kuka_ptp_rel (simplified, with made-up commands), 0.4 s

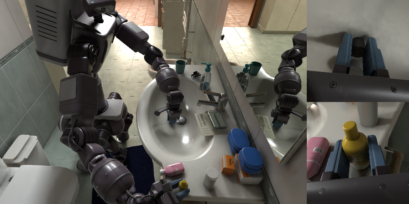R joints 21 54 33 54 -57 71 -89, 600 -706 869, 86 49 -15, 50 -87 1, 31. L joints 86 -6 -71 49 64 -80 88, 578 -239 728, -6 -1 -100, -29 96 0, 20. Torso joints 159. Camera 517 -1034 1557, -4 75 -65, 100 5 -1

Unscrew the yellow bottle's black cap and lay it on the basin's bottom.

R: PTP_REL {A1 0.04, A2 -0.03, A3 0.03, A4 -0.48, A5 0.09, A6 0.27, A7 -0.39}
R: GRIP(1.2)
L: PTP_REL {A1 0.14, A2 0.07, A3 0.11, A4 0.23, A5 0.03, A6 -0.23, A7 0.13}
L: GRIP(0.0)
